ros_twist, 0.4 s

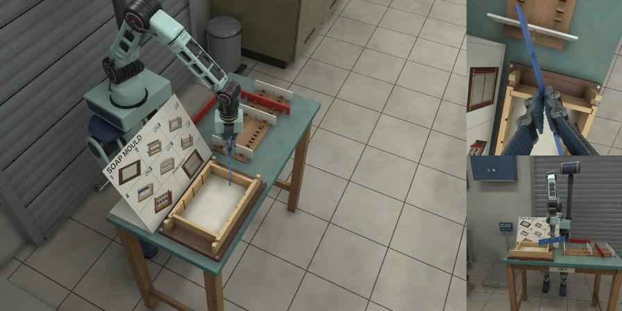R 488 47 145, -1 2 -100, 79 61 0, 4. Base. Camera 1171 -824 1395, -40 52 -76, 80 60 -1

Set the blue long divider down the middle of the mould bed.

twist: {linear: {x: 0.083, y: -0.258, z: -0.008}, angular: {x: 0.01, y: -0.01, z: -0.95}}
gripper: {position: 0.000}
cmd_vel: {linear: {x: 0.000, y: 0.000}, angular: {z: 0.000}}
